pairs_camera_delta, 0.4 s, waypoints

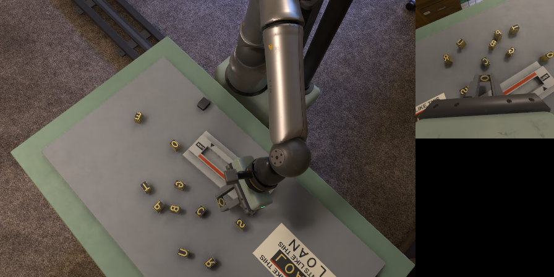R 37 144 822, -53 49 69, -36 -87 34, 23. Base. Camera 1747, 0 -37 -93

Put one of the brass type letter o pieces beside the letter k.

position x=+14 y=-23 z=-13 rotation rx=+0.0 ry=-11.0 rz=-27.9 grip=-23
